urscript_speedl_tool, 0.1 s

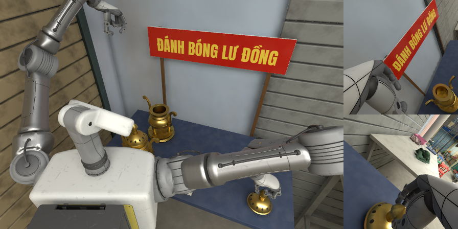R 377 846 495, 0 100 0, 97 0 -25, 31, tips 15 27 134, 26 74 135, 6 74 136, -11 44 71. L -270 298 998, 0 100 0, -80 0 -60, 15, tips 16 -28 122, 18 -73 123, 7 -47 80, -11 -43 71. Base. Camera 944, -2 62 78, 100 3 0

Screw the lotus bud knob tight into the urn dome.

speedl(in_tool([-0.002, 0.002, 0.017, -0.02, -0.01, 0.34]), a=5) # right
rq_move(181) # right
set_thumb([0.001, 0.025, 0.001]) # right
set_index([-0.009, 0.025, 0.001]) # right
set_middle([-0.009, -0.017, -0.007]) # right
set_ring([0.000, 0.000, 0.000]) # right
speedl(in_tool([0.000, 0.000, 0.000, 0.00, 0.00, 0.00]), a=5) # left
rq_move(218) # left
set_thumb([0.000, 0.000, 0.000]) # left
set_index([0.000, 0.000, 0.000]) # left
set_middle([0.000, 0.000, 0.000]) # left
set_ring([0.000, 0.000, 0.000]) # left
set_base([0.000, 0.000, 0.00])
